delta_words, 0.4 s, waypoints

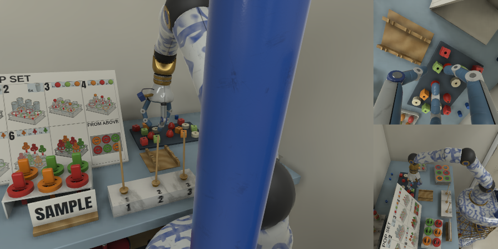R -85 354 812, -9 100 -2, -38 -2 93, 39, tips 0 -27 146, 24 13 146, -24 14 146. Base. Camera 438, 2 40 92, 100 -5 0

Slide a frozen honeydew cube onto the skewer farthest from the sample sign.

R right 1 down 5 away 6 tipaway 2 ccw 15 tipleft 5t500500500i500500500m500500500 B500500500
